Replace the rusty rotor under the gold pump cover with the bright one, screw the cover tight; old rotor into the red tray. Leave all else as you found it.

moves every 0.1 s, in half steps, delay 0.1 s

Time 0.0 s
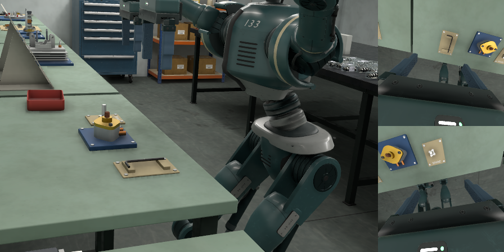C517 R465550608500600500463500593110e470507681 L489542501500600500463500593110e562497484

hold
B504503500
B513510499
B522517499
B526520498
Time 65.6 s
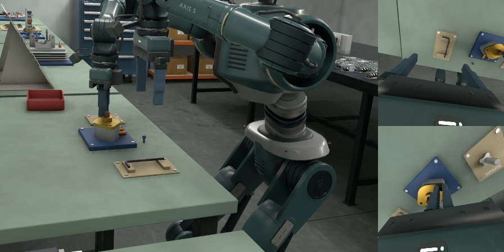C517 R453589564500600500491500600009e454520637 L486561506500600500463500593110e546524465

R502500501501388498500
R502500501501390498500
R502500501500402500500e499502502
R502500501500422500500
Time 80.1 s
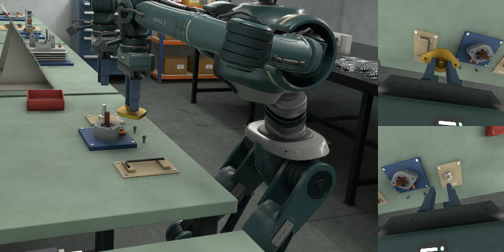C517 R450574586500600500463500593029e457515659 L477572521500600500463500593025e533526471

R523508402 L535496442
R523510410 L522498461
R519512420 L512498477
R514522441 L506498489
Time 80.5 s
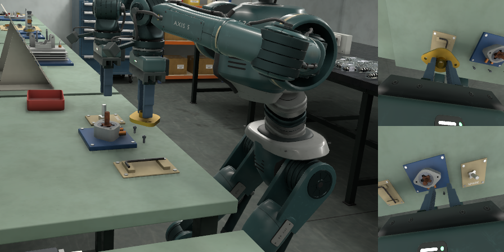C517 R455575565500600500463500593029e456514639 L485571508500600500463500593025e545527465

R509532463
R502528482
R500520494
R500510500
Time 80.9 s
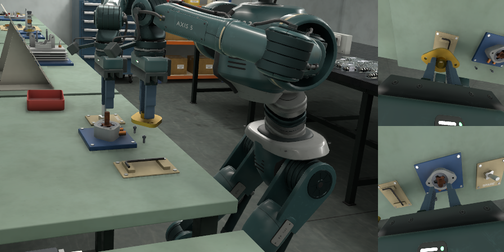C517 R457581555500600500463500593029e456517629 L485571506500600500463500593025e546527464

hold
hold
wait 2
R500508500
R499518502
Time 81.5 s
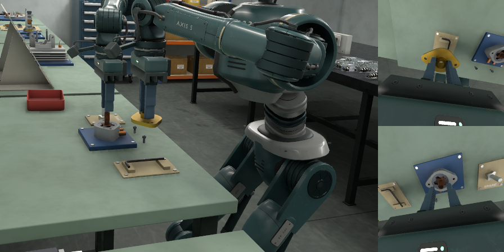C517 R457582555500600500463500593029e456517629 L485571506500600500463500593025e546527464

R499528502
R499532502
R500526500
R501516498
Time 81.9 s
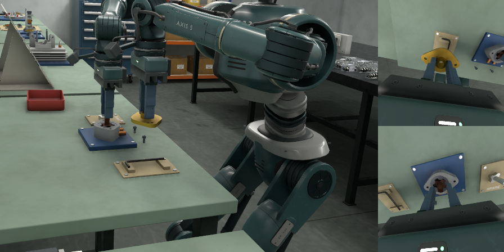C517 R456588556500600500463500593029e455520629 L485571506500600500463500593025e546527464

R500508500
hold
hold
R500500500500500500472
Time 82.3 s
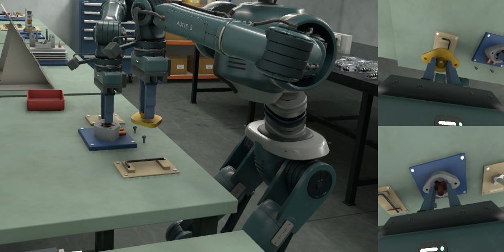C517 R456590555500600500463500593029e455521629 L485571506500600500463500593025e546527464

hold
hold
hold
hold
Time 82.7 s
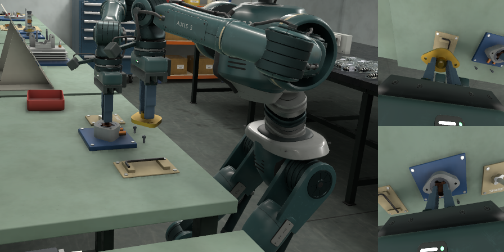C517 R456590555500600500463500593012e455521629 L485571506500600500463500593025e546527464

hold
R500490500
R500480500
R500466500
R499458502e506474502
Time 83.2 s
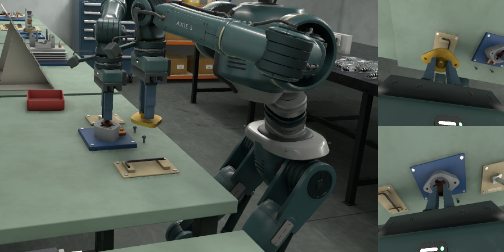C517 R456587555500600500463500593012e455519629 L485571506500600500463500593025e546527464

R493454508
R485456520
R466470543
R450486563
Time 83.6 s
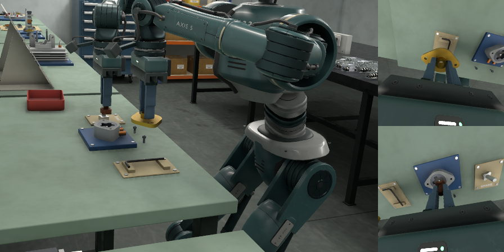C517 R455579557500600500463500593012e456515632 L486571506500600500463500593025e546527464

R440496576
R434498581
R433500583e503504571
R433500583e505502563
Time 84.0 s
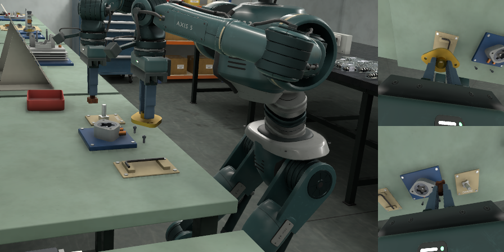C517 R443577573500600499463501593012e455516646 L485571506500600500463500593025e546527464

R433498583
R433498583
R433500583
R433500583
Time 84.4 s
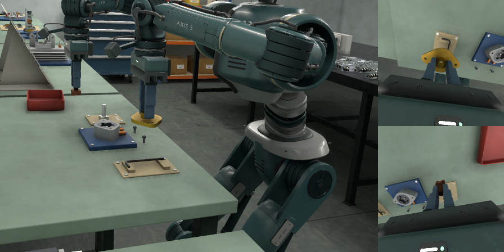C517 R428577591500600499463501593012e457518660 L485571506500600500463500593025e546527464

R435500583
R435500583e512502534
R434500581
R434498579
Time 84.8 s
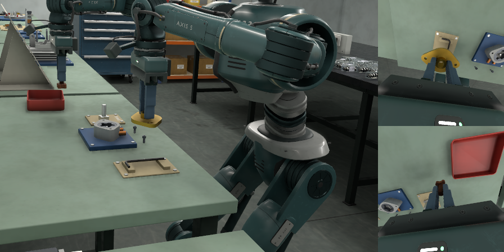C517 R414577610501600500463501593012e459520669 L485571506500600500463500593025e546527464

R440504576
R444512569
R462526548
R477536528
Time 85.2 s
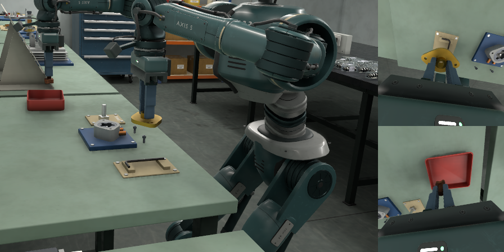C517 R401578626501600499463501593012e459523672 L485571506500600500463500593025e546527464

R490534511
R497524503
R500512500
hold
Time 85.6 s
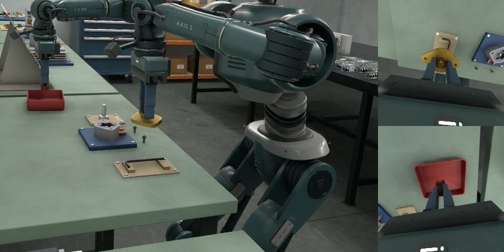C517 R397585630500600500463500593012e459526672 L485571506500600500463500593025e546527464

hold
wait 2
R500510500
R498524499
R500536500
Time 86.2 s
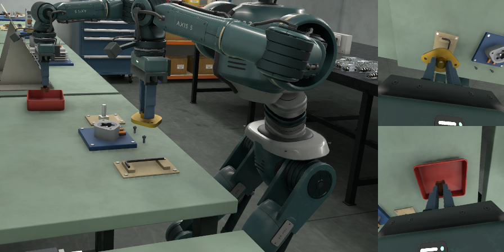C517 R397587630500600500463500593012e459526672 L485571506500600500463500593025e546527464

R501540498
R500534500
R500526500
R500518500
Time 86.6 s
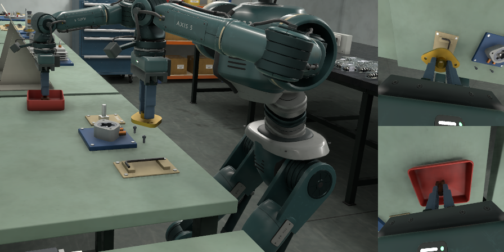C517 R397595630500600500463500593012e458530672 L485571506500600500463500593025e546527464

R500512500
hold
hold
hold
R500502500500500500516
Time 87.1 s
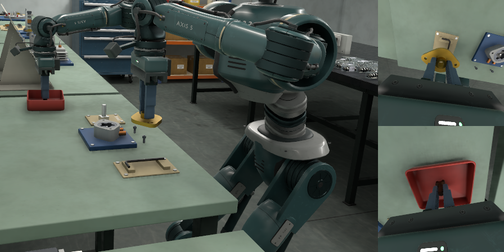C517 R397597630500600500463500593012e458531672 L485571506500600500463500593025e546527464

hold
hold
hold
hold
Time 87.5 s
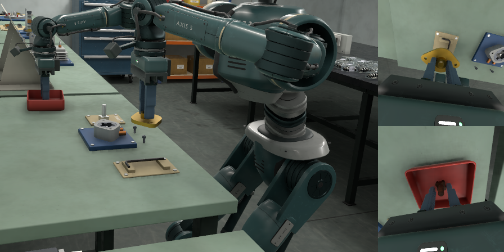C517 R397597630500600500463500593028e458531672 L485571506500600500463500593025e546527464

hold
hold
R500500500
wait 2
R500490500
R500476500
R500458500
R505448498
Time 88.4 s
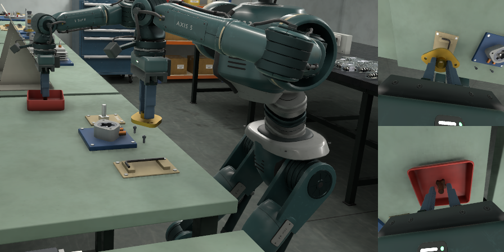C517 R397593630500600500463500593028e458530672 L485571506500600500463500593025e546527464

R517454489e506474506
R531470479500498500500
R552486467500496500500
R568496456500496500500
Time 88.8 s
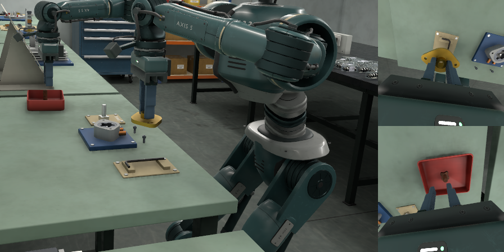C517 R402585626500600500462500593028e459525673 L485571506500600500463500593025e546527464

R578498447500496500500
R581498444500496500500
R583500444500494500500
R585500445499494497500e499490496
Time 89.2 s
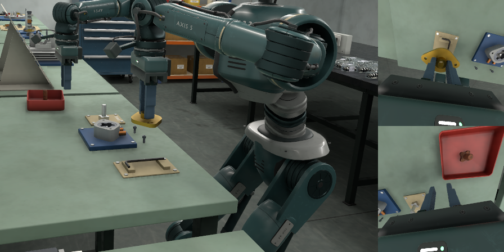C517 R419585615499600500459500591028e461524676 L485571506500600500463500593025e546527464

R583498444499496497500e496486486
R583500444500496500500e493488478
R577500449500496500500e491490476
R567500453501496498500
